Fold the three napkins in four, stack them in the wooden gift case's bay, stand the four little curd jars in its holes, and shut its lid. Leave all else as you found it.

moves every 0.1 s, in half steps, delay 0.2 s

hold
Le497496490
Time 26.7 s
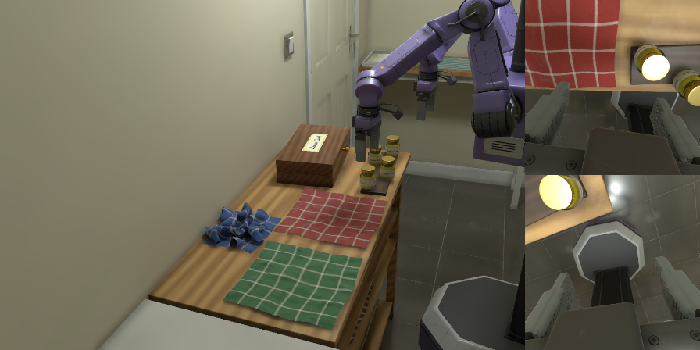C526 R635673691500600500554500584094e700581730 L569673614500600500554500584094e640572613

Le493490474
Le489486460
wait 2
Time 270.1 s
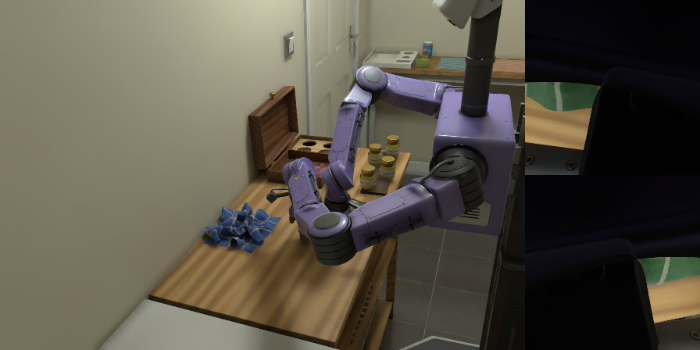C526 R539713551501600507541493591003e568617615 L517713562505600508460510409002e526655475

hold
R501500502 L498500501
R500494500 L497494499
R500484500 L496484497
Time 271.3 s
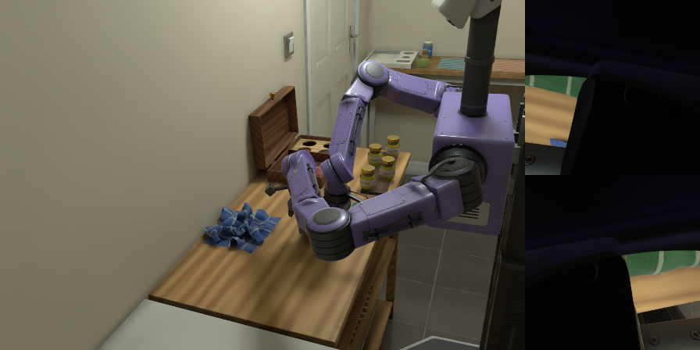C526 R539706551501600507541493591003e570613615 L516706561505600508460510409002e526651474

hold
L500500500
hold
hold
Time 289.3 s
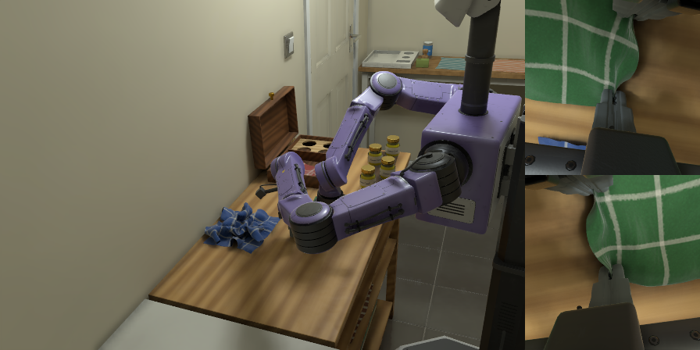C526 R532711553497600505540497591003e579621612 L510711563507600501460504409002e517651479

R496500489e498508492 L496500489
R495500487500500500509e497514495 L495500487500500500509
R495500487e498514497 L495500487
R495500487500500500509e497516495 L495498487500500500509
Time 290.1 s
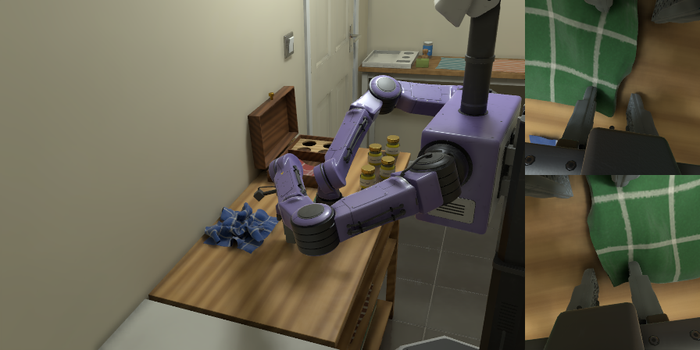C526 R531711550497600505540496591037e578624611 L508711560507600501460504409036e518650477

hold
hold
hold
hold
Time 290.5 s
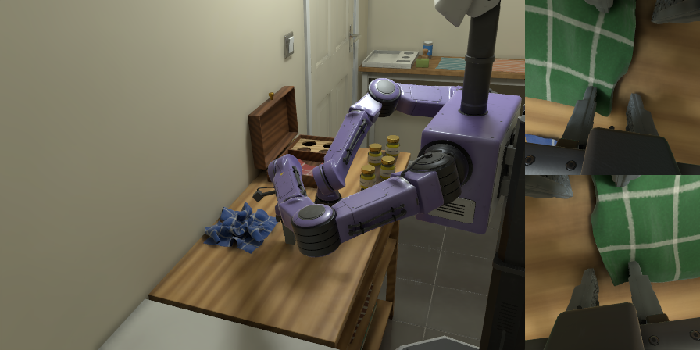C526 R531711549497600505540496591037e578626610 L508710559507600501460504409036e518650476

R500486500 L500486500
R501470502 L500472500
R503448505500498500500 L502452499499498503500
R508434514500492500500 L502440499499494503500
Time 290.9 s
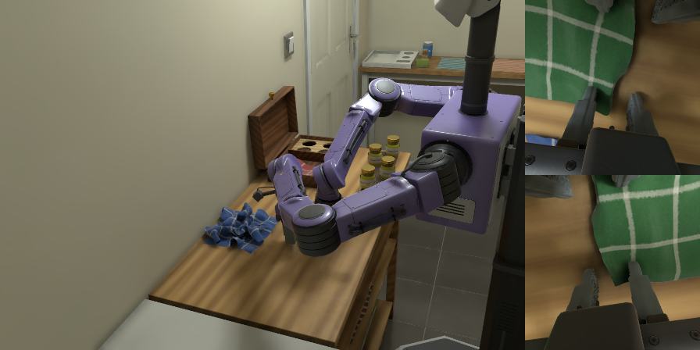C526 R531709549497600505540496591037e578625610 L508709559507600501460504409036e518649476

R518436533499478498500e514464550 L504440495499484503500
R527448553499466498500e517472573 L507450492499476503497
R533466568498458497500e520488590 L507466492497470504500
R537480575498454497500 L507478492497470504500
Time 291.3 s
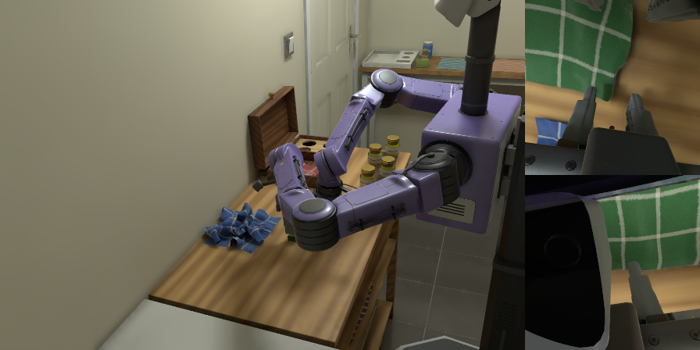C526 R533700553497600505532497595037e580619616 L508700558505600502466503406033e518645475

R540488576498452497500 L509486491497470502500
R540494576498450497503 L509490491499468503500
R540494576498450497500e533512589 L511492491499464503500
R540496576497452495500 L513494490497460504497
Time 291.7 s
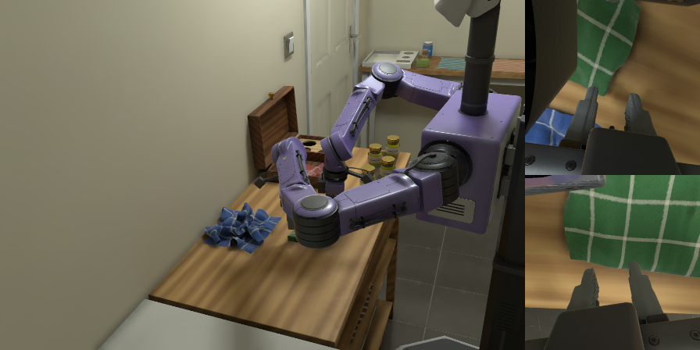C526 R539697565497600502507498600040e584618631 L510697557503600501482501402033e518643473

R537496571498454497500 L517496493497456504500e503498496
R534498566498458497500 L519496494497454502500
R530498559501460497500 L522498495498452501500
R527500553501462497500e533516551 L523498496499452503500
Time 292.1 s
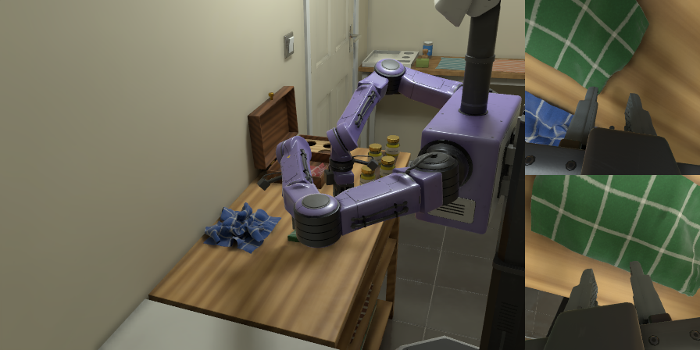C526 R545696576498600500481500598040e590620644 L512696556501600500505500400033e519642472

R524500548501462497500 L524498498499452503496
R523502546499462498500 L527498499498452501500
R520502544499462498500 L528498501500452500500
R521504541500462500500 L530498501500450500500
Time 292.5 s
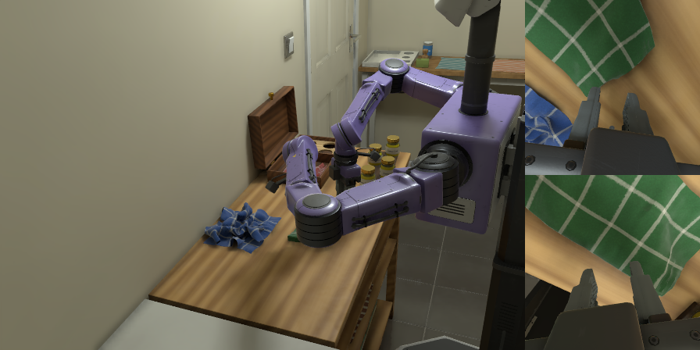C526 R549696584499600500461500592040e596622652 L516696555500600500531500405028e519641471

R520504539502462499500e528518535 L531500503500450500500
R519504538502462499500e527520533 L531500503500450500500
R517504534502464499500 L532500505500452500500
R513506532500466500500 L532500505500452500497
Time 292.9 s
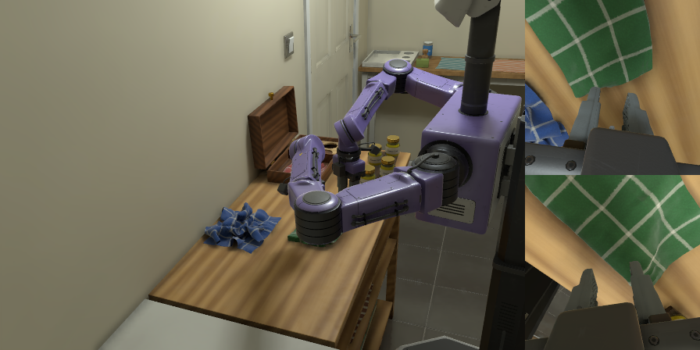C526 R552697590500600500443500582040e600625657 L520696555500600500555500417028e519639472

R513506527500470500500 L532500505500452500500
R510504526500472500500 L531500503500450500500e498498505
R512504525500472500500 L531500503500450500500
R512504525500472500500 L532500505500452500500
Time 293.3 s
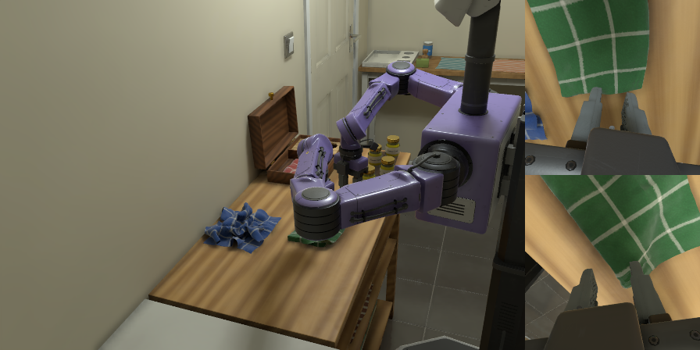C526 R554698595500600500431500572040e603627661 L525696556499600500573500432025e518638472

R512504525500472500500 L532500505500452500500
R512504525500472500500e521516518 L532500505500452500500
R512504525500472500500e520520516 L532500505500450500500
R511504524500474500500 L531498503500450500500
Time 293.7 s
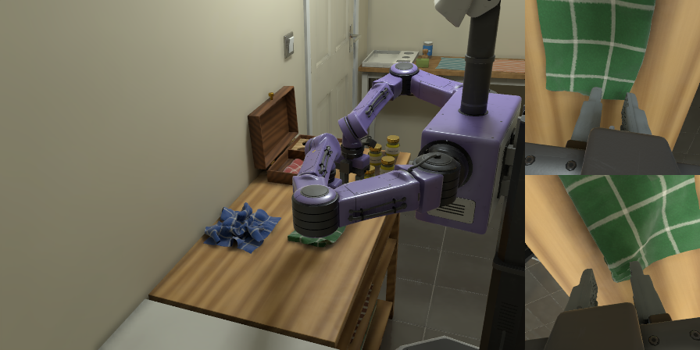C526 R556698599500600499419500559040e607629664 L530696557499600500590501456025e518637474

R511506524502474499500 L530500504500454500500
R508504523502476499500 L527500503500458500500
R508504518500480500500 L523500504500466500500
R505502513500486500500 L519500501500474500500
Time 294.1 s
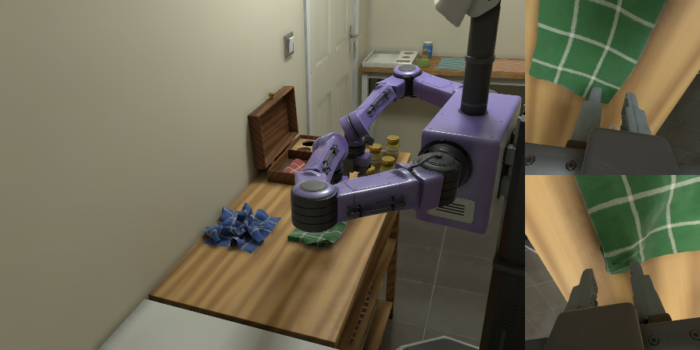C526 R558699603500600500412500547040e611632667 L535696557499600500598501481025e517635476

R505502509 L512500500500484500500
R502500503500496500500 L505500502
Le499508503
R500500500
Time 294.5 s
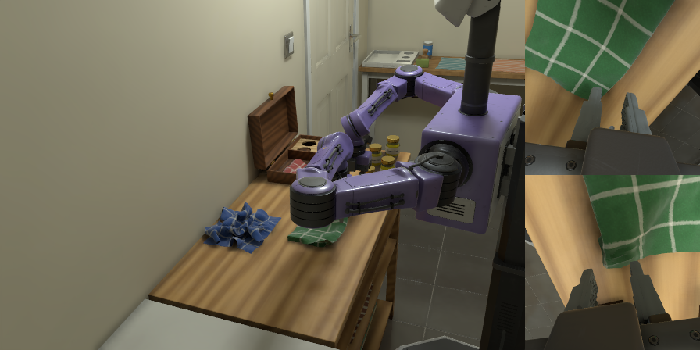C526 R558699605500600500409500541040e612632668 L537696558499600499600501492025e517634477

hold
L500498500
hold
L500500500
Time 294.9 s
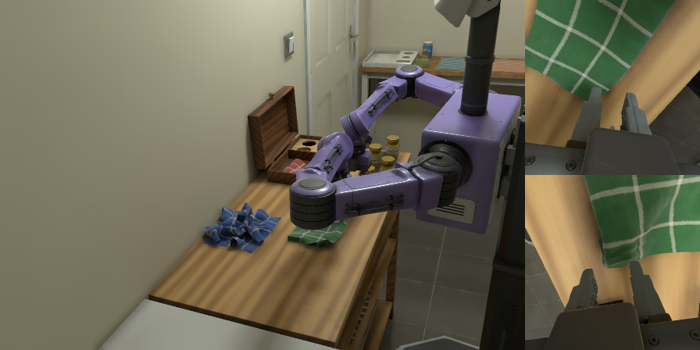C526 R558699605500600500409500541040e612632668 L537696558499600499600501493025e517635477

R499500498 L500504500502504499500
R499502494 L498510501500510500503
R497504490 L498518501500520500500
R495506487 L498526501501528502506
R493508483 L497532502501536502500
R494512481 L497536502502540503508
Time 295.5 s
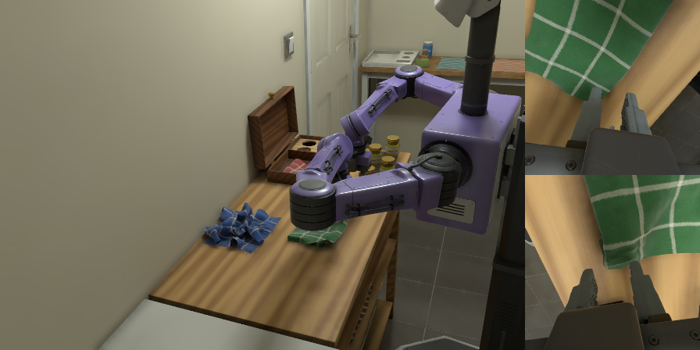C526 R558700604500600500409500541040e611632667 L537698558499600500599501486025e517636477

R494518481 L497540502501538502500
R494524485 L497544504501532502500
R496530489501498502500e487522493 L499542503e500530500
R497532495e494524497 L501538502501512502500
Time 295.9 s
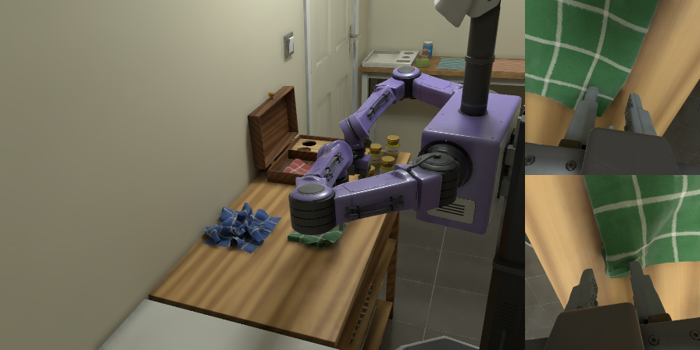C526 R557701601500600500409500541040e609633666 L537703558498600501595502469033e517638477

R498530497e494524497 L500530500
R499524498500500500500 L500522500
R499516498 L500514500
hold
